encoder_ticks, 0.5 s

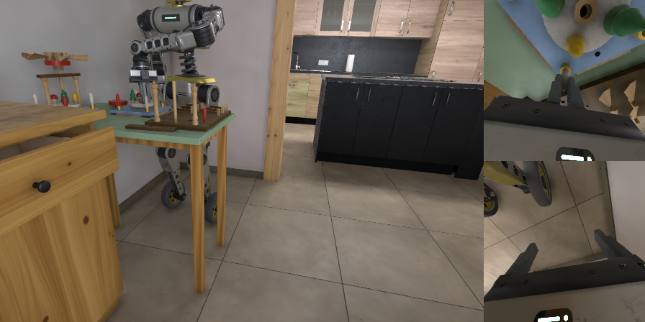R joints -31 15 -30 30 -33 2 -117, -143 -290 469, -7 5 -100, 6 -100 -5, 110. L joints 69 26 -95 100 -120 88 -42, 414 103 856, 11 18 -98, -87 50 -1, 12. Torso joints 465. Base. Camera 1265 1021 1032, -83 -42 -36, -47 88 4
1693,2223,1712,2395,1667,2072,716,110,2836,2346,965,3184,686,3050,1565,12,465,0,0,2048

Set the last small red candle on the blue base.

1691,2224,1711,2397,1667,2071,716,110,2843,2347,970,3189,697,3059,1564,28,465,0,0,2048
